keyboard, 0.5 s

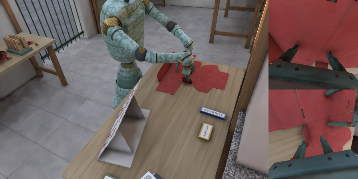R 307 909 1180, 22 93 28, 42 -35 83, 46. L 292 960 1318, -25 86 -45, 87 0 -49, 100. Base. Camera 978, -7 64 76, 99 10 0

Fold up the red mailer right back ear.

R> d7 f12 s3 k18 e2 j6 x36
